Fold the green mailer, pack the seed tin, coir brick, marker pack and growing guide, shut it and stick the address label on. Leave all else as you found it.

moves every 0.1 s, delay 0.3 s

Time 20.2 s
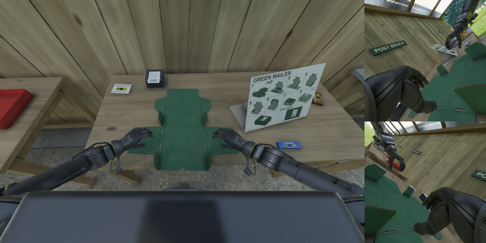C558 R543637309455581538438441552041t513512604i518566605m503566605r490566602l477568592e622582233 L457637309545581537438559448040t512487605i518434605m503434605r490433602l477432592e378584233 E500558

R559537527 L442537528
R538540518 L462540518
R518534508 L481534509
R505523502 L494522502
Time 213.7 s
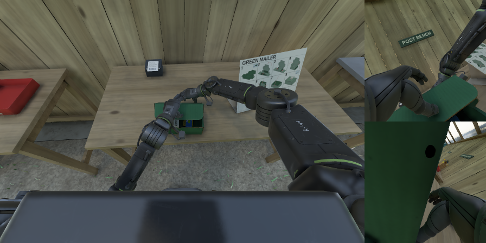C558 R507647374485596522402483505081t514495603i518589604m503589605r489590602l476588586e567576306 L500612336539573556492563423055t512494605i520427605m505426605r492466555l482467550e438627239 E500558

hold
Lt500500499
hold
hold
hold
Lt499501500
hold
hold
hold
hold
hold
hold
hold
Lt500502500
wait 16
Lt499502501
hold
hold
Lt499501500
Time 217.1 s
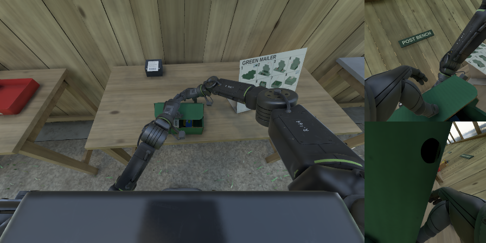C558 R507647374485596522402483505081t514494603i518589604m503589605r489590602l476588586e567576306 L500612336539573556492563423055t513495604i520427605m505426605r492466555l482467550e438627239 E500558

hold
Lt499501499
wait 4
R500499498 L500507501502499500500e495500501
R500499498500500500500 L499514502503498499500t500501499e492499499
R500499497500499500500 L499522504505498498500e490499496
L499525505506498498500e493499493
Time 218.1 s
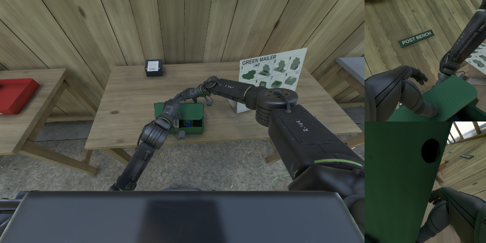C558 R507647374485596522402483505081t514494603i518589604m503589605r489590602l476588586e567576306 L500612336539573556492563423055t512495605i520427605m505426605r492466555l482467550e438627239 E500558

R500499497500499500500 L500526507e496500497
R500499497500499500500t502500500 L500525510501500500500e499500503
R500500496 L500518508t499501501e500500506
R500500497500499500500 L500510506
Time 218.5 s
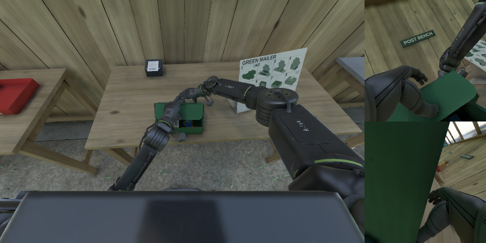C558 R507647373484596522402483504081t514494603i518589604m503589605r489590602l476588586e567576306 L499617337539570560495566425054t513494604i520427605m505426605r492466555l482467550e435626238 E500558

R499500496 Lm500501500
Rt505500500
R499500498 Lt499499500
Ri503500500 Li500501500m500501500r499500501
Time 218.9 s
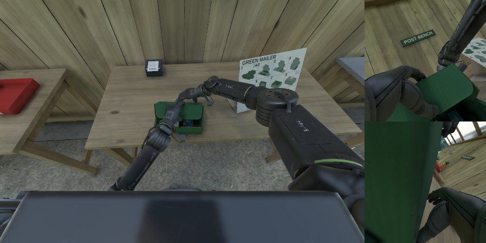C558 R507647373484596522401483503081t511494603i516589604m503589605r489590602l476588586e567576307 L499623340539569561495568426057t513496604i520426605m505426605r492466555l482467550e435626239 E500558

hold
Ri504500500
Lt498498500m500502500r500499501
Ri505501500 Li499502501
hold
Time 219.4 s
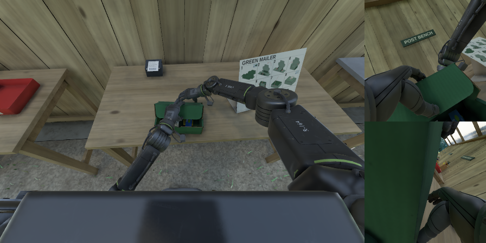C558 R507647373484596521401483503081t511494603i515588604m503589605r489590602l476588586e567576307 L499623340538569561495568427056t513496605i520426605m505426605r491467555l482467550e436626239 E500558

Ri505499501
Ri505498501 Li500499500
Ri505496501 Lt499491500i500502500m500505500r500499499l500500499
Ri505496501 Lt500482499i500507500m500509499r500500498l501500498
Ri505496501 Lt501475497i500511499m500512498r500500497
Ri505496502 Lt501483497i500508499m499509498l501500498
Ri505495502 Lt500490498i500509499m499511498r500500498l501500498
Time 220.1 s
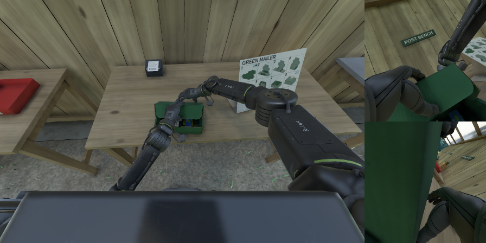C558 R507647373484596521402483503081t511494603i517588604m503589605r489590602l476588586e567576307 L499623340538569562495568427056t513495605i520426606m506427605r491467555l482467550e436627239 E500558

Ri505494502 Lt499499500i500505500m499507500r500500498l501500498
Ri505493502 Lt499503501i500503500m500506500r500499498l500500498
Lt499504501i500501500m500503500
Lt499505501i499500500m500502500r500498500l500499499
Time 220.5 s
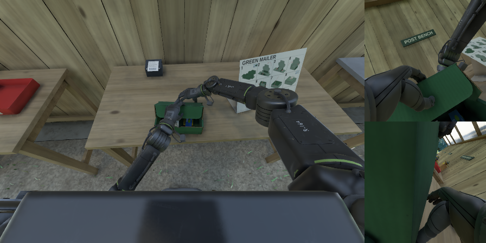C558 R507647373484596521402483503081t512494603i517587605m503589605r489590602l476588586e567576307 L499623340538569561495568427034t514479603i520432605m505432605r492467551l483468547e436626239 E500558

R500501497 Lm500501500r500498501
Lt499504500r500498502l500499501
Ri504494501 Lr500499503l500500502
Lt499503500i500499500r500499504
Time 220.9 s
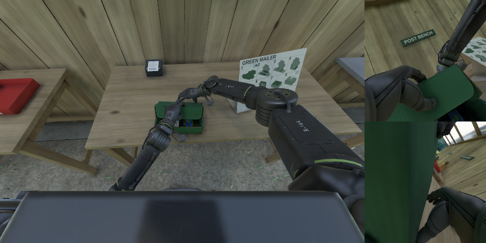C558 R507647373484596521402483504081t512494603i518586605m503589605r489590602l476588586e567576307 L499623340539569561495568427038t514483604i520432605m506433605r492467548l482467545e436626239 E500558

Lr500500504l500500502
hold
Ri504494502 Ll501500502
Lt499501500r500499503
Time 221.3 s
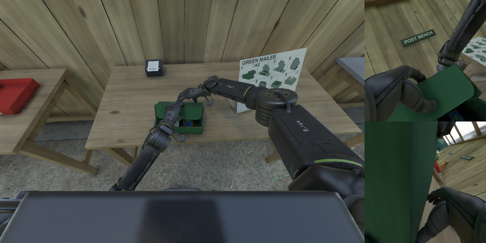C558 R507647373484596521402483504081t512494603i518585605m503589605r489590602l476588586e567576307 L499623340539569561495568427043t514487604i519431606m506431605r492466550l482467546e436626239 E500558

Ri504493502
Ri504492502
hold
hold
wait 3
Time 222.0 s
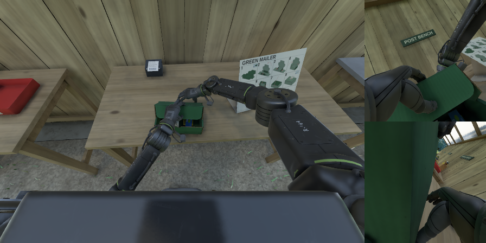C558 R507647374484596521402483504081t512494603i518584606m503589605r489590602l476588586e567576307 L499623340538569561495568427045t513488604i519430606m506430606r492467552l482467549e436626239 E500558

hold
hold
hold
hold
hold
hold
hold
hold
Ri504493501
hold
hold
hold
hold
Ri503493502
Ri503492502
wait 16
Ri504492502
hold
hold
hold
hold
hold
hold
Ri504493502
Ri504493501
Ri504493501
Ri504493501
Ri504496501
Ri504498500
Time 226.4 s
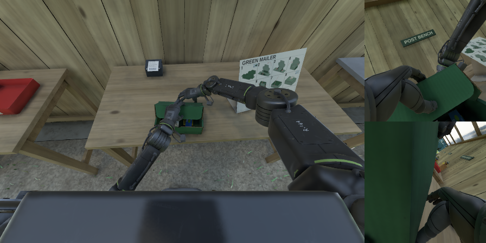C558 R507647373484596521402483504081t512494603i517584606m503589605r489590602l476588586e567576307 L499623340538569561495568427045t513488604i519430606m506430606r492467552l482467549e436627239 E500558

Ri504500500
Ri505501500
Ri505502499
Ri505502499
Ri505502499
Ri505503499
Ri505504499
hold
Ri505504498
Ri505504498
Ri505504498
Ri505505498
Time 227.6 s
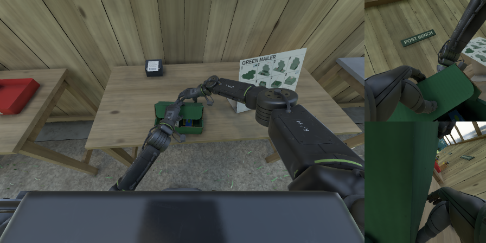C558 R507647374484596521402483504081t512494603i518586605m503589605r489590602l476588586e567576307 L499623340538569561495568427045t513488604i519430606m506430606r492467552l482467549e436627239 E500558

hold
Ri505506498
hold
Ri506506498
Ri506506498
hold
hold
Ri505506498
hold
Ri505506497
Ri505507497
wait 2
Ri505507497
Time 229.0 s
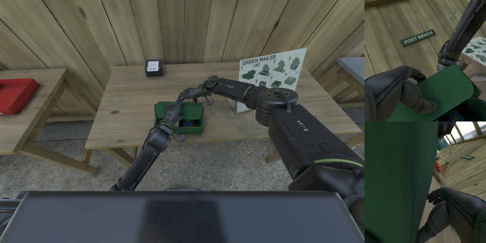C558 R507647374484596521401483504081t512495603i518588605m503589605r489590602l476588586e567576307 L499623340538569561495568427045t513488604i519430606m506430606r492467552l482467549e436626239 E500558

hold
Ri505505498
Ri505504498
Ri505503499
Ri504501500 L501505503497502500500
R498501496i504499501 L502510506488505503500
R499501495i504498501 L503516509479509506500
R499502495i504498501 L504524512472511509500
Ri506499501 L504530512473511508500r499498503
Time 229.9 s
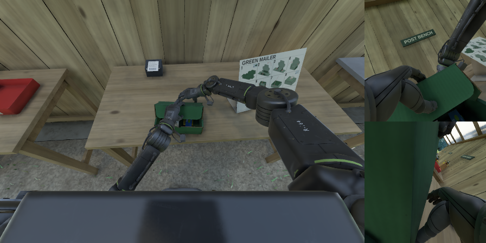C558 R507647374484596522401483504081t512495603i518587604m503589605r489590602l476588586e567576307 L499623340538570561495567426045t513488604i519430606m506430606r492467552l482467549e436626239 E500558

R498503495i507499501 L504538507485507504500
R501502502499499500500i510500501 L502501503501500500500i500502500
R500502500500499500500t510500501i513501500
R500502499i514501500m501499500 Lm499504500
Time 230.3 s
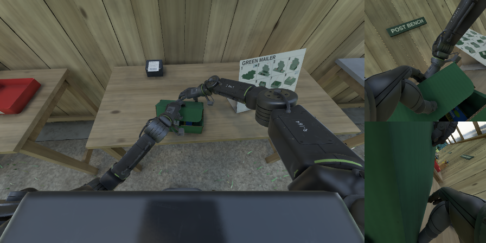C558 R509647375485596523402483505080t506494602i511583605m502590605r489590602l476588586e568576308 L499626341536584541484549414047t513489605i520429605m506429605r493470545l482467549e429624253 E500558

Rt506500501i511501500
Ri511500500
Ri510499500 Lr500499503
Rt501501500i508498501 L501501500499501499500t501503500i500496500m500494500l500500501
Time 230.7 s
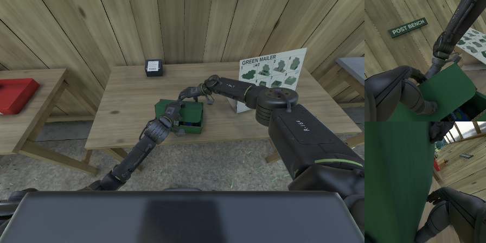C558 R508646375485596522402483506081t514493603i516583605m503590605r489590602l476588586e567575307 L499625340535582546487553416046t512489604i520430605m505431606r492468550l482467549e429624249 E500558

Rt500500499i507497501 Lt501503500r500500503
Rt499500499 Lt501503500r500500503
Rt499500500 Lr500500504
Rt497497501i506497501
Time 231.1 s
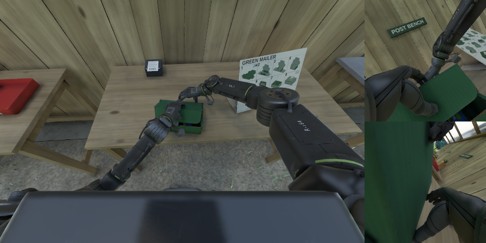C558 R508646375484596523402483506081t516493603i519584606m503590605r489590602l476588586e568575306 L499625340535582545486552416051t512494604i520429606m505430605r492467553l482467549e429624250 E500558

Rt497496501 Lr500499504
Ri505497500
Ri505497500 Lt501499500
Ri505498500 Lr499499502
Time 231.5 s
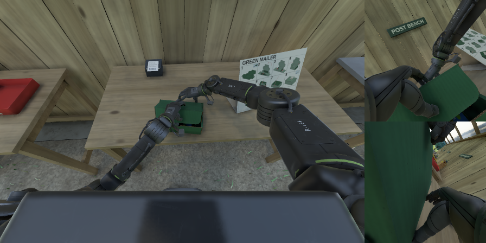C558 R508646374484596523402482506081t514491604i519583606m503590605r489590602l476588586e568575306 L499625340536582545486552416056t512496604i520427605m505427605r492467555l482467550e429624250 E500558

Ri504499500
Lt501498500
Ri504498501
Ri504497501 Lr500499501
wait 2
Lt500498501
Lt500497501
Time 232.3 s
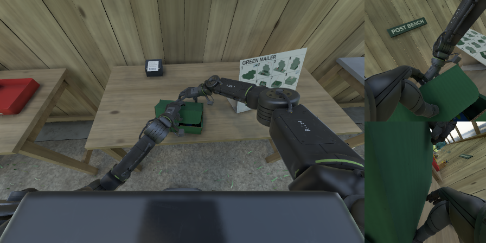C558 R508646374484596523402482506081t513490603i518582606m503590605r489590602l476588586e568575306 L499625340536582544486552416056t513496604i520427605m505427605r491466556l482467550e429624250 E500558

hold
hold
Ri504497501
Lt501497500r501500501
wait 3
Lr499500500
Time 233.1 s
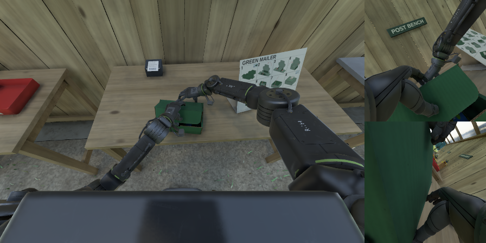C558 R508646374484596523402482506081t513490603i518582606m503590605r489590602l476588586e568575306 L499625340536582544486552416055t513495605i520427605m505427605r492466556l482467550e429624250 E500558

Ri504497500
Ri504498500
Lt501497499
hold
Ri504497501
Lt501496500
Lr501500501
Ri504496501
Lt500496501
hold
Lt500495501
hold
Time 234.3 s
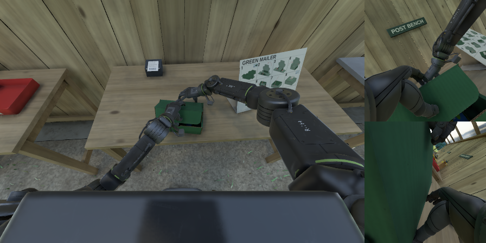C558 R508646374484596523402482506081t513490603i517582606m503590605r489590602l476588586e568575306 L499625340536582544486552416055t513495604i520427605m505427605r492466555l482467550e429624250 E500558

Ri504496501
Lr499500501
hold
hold
hold
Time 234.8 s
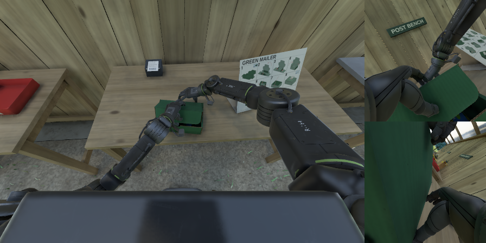C558 R508646374484596523402482506081t513490603i517581606m503590605r489590602l476588586e568575306 L499625340536582544486552416055t513494605i520427605m505427605r491466555l482467550e429624250 E500558

Lt500496500
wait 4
Lt500496499
hold
hold
hold
Lt500496500
hold
Lt500496501
Lr501500501
hold
hold
Lt500497500
hold
hold
hold
Lr499501500
hold
hold
hold
Lr500500501
Ri504497501
hold
Lr500499501
hold
hold
Ri504497500
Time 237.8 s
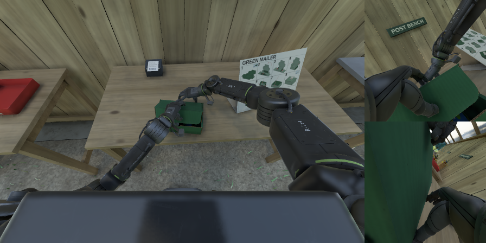C558 R508646374484596523402482506081t513490603i517582606m503590605r489590602l476588586e568575306 L499625340536582544486552416055t513495605i520427605m505427605r491467555l482467550e429624250 E500558

hold
Ri504498500
Lt499497500
Ri504497501
Ri504496501
hold
hold
Ri504496501
hold
Ri504495501
hold
hold
hold
Ri504495501
hold
hold
Ri503494501
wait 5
Ri504494502
hold
Ri504495501
hold
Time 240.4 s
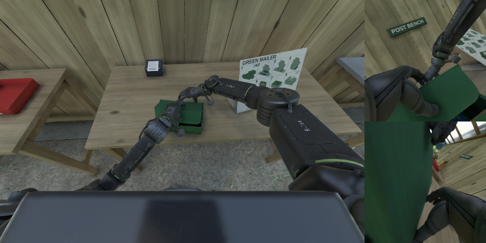C558 R508646374484596522402482505081t513490603i517580606m503590605r489590602l476588586e568575306 L499625340536582544486552416055t513494604i520427605m505427605r492466555l482467550e429624250 E500558

Ri504496500
Ri505497501 Lt500497500
hold
hold
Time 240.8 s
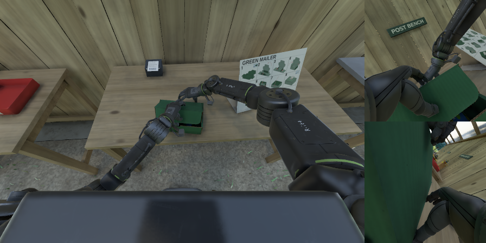C558 R508646374484596523402482505081t513490603i517580606m503590605r489590602l476588586e568575307 L499625340536582544486552416055t513494604i520427605m505427605r492466555l482467550e429624250 E500558

Lr501500502
Ri504497500
hold
Ri505498500
hold
Lr500500501
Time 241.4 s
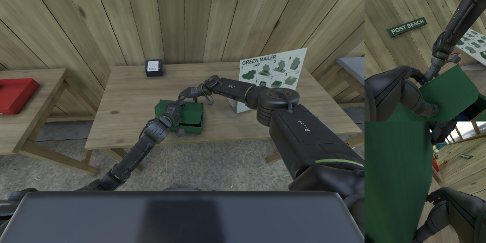C558 R508646374484596523402482506081t513490603i517581606m503590605r489590602l476588586e568575307 L499625340536582544486552416055t513494604i520427605m505427605r492466556l482467550e429624250 E500558

hold
Ri504497501 Lr499499501
Ri504496501
hold
R500502496500499499500 L501501502498502500500t500498500r499500501
R500502494500500499500 L502502504495504501500
R500503493500502499500 L503503506491507502500
R500503492500503500500i505496501 L504504507489509502500
R500503491499502500500 L504504508487510503500
Rt503499500 L505505508487510503500t500495501
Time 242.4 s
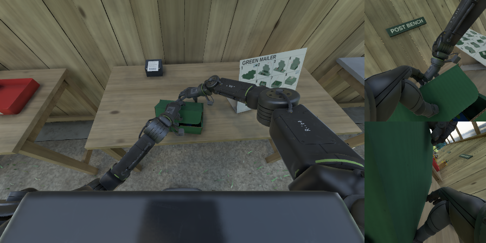C558 R508646374484596523402483506081t512490603i517581606m503590605r489590602l476588586e568575307 L499625340536583543485550415055t513495604i520427605m505427605r491466555l482467550e428623251 E500558

R500503493i506495501 L504505507488509502500t499493501r500499504
Rt504500500 L503506506491507501500t499492501
Rt504500500 L502508505494504501500t499491500r501500500
Rt504500500 L502510505496503501500
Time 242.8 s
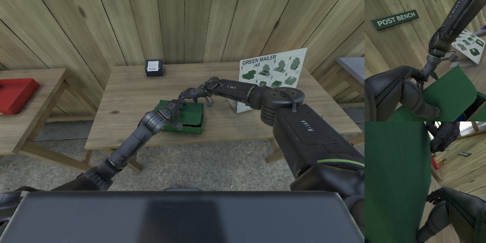C558 R508647373485596523402482510081t510489603i517581606m503590605r489590602l476588586e571575306 L500627342536589528475538411059t513499604i520427605m505427605r491466555l482467550e425620260 E500558

Rt504500500 L502510504t499492500r500500499
Ri504495501 L502507502499501501500t498493500r500500499
hold
L501501500
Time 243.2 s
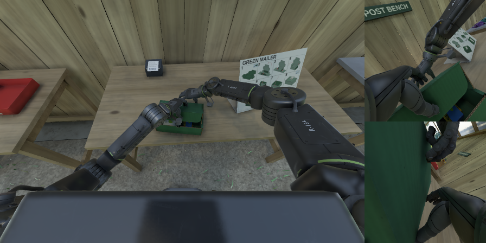C558 R508647373485596522402482510081t512490603i518581606m503590605r489590602l476588586e571574306 L501629343537591518470530410056t513496605i520427605m505427605r492466557l482467550e424617266 E500558

Ri503495501
Rt504499499
hold
Lt497494500r499501500
